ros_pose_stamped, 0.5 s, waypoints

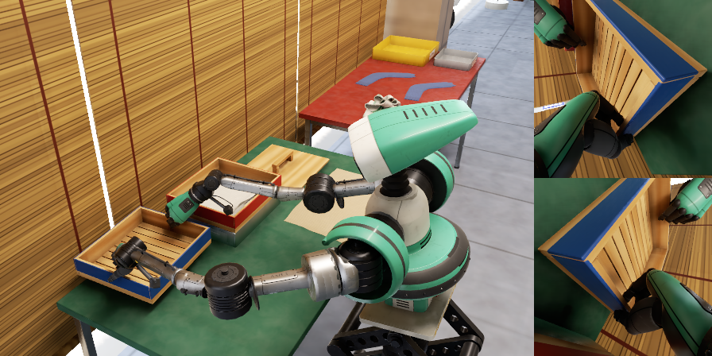R 761 37 80, 66 -23 -72, 13 97 -19, 0, tips 15 39 124, 16 58 125, 7 44 64, -10 41 57, -21 40 52. L 741 333 80, 63 30 -72, -23 95 21, 0, tips 16 -35 124, 16 -54 125, 7 -44 63, -10 -42 56, -22 -41 51. Base. Camera -234 1104 1095, 44 -74 -51, -86 -51 -1
right_pose: {position: {x: 0.7609, y: 0.0370, z: 0.0803}, orientation: {x: 0.026, y: 0.927, z: -0.112, w: 0.356}}
right_gripper: {position: 0.0000}
right_thumb: {thumb_x: 0.0153, thumb_y: 0.0389, thumb_z: 0.1236}
right_index: {index_x: 0.0159, index_y: 0.0579, index_z: 0.1247}
right_middle: {middle_x: 0.0067, middle_y: 0.0444, middle_z: 0.0637}
right_ring: {ring_x: -0.0096, ring_y: 0.0408, ring_z: 0.0573}
right_little: {little_x: -0.0213, little_y: 0.0403, little_z: 0.0517}
left_pose: {position: {x: 0.7411, y: 0.3333, z: 0.0797}, orientation: {x: -0.071, y: 0.924, z: 0.138, w: 0.350}}
left_gripper: {position: 0.0000}
left_thumb: {thumb_x: 0.0155, thumb_y: -0.0353, thumb_z: 0.1240}
left_index: {index_x: 0.0164, index_y: -0.0543, index_z: 0.1251}
left_middle: {middle_x: 0.0067, middle_y: -0.0443, middle_z: 0.0628}
left_ring: {ring_x: -0.0103, ring_y: -0.0417, ring_z: 0.0563}
left_little: {little_x: -0.0218, little_y: -0.0413, little_z: 0.0512}
base: {forward: 0.0000, left: 0.0000, turn_left: 0.000}

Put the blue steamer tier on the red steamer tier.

right_pose: {position: {x: 0.7276, y: 0.0184, z: 0.1885}, orientation: {x: 0.029, y: 0.926, z: -0.117, w: 0.358}}
right_thumb: {thumb_x: 0.0202, thumb_y: 0.0754, thumb_z: 0.1023}
right_index: {index_x: 0.0239, index_y: 0.0223, index_z: 0.1027}
right_middle: {middle_x: 0.0067, middle_y: 0.0454, middle_z: 0.0625}
right_ring: {ring_x: -0.0104, ring_y: 0.0414, ring_z: 0.0567}
right_little: {little_x: -0.0215, little_y: 0.0418, little_z: 0.0504}
left_pose: {position: {x: 0.7093, y: 0.3156, z: 0.1863}, orientation: {x: -0.072, y: 0.923, z: 0.142, w: 0.350}}
left_thumb: {thumb_x: 0.0201, thumb_y: -0.0737, thumb_z: 0.1032}
left_index: {index_x: 0.0241, index_y: -0.0189, index_z: 0.1019}
left_middle: {middle_x: 0.0067, middle_y: -0.0451, middle_z: 0.0622}
left_ring: {ring_x: -0.0102, ring_y: -0.0432, ring_z: 0.0555}
left_little: {little_x: -0.0214, little_y: -0.0413, little_z: 0.0511}
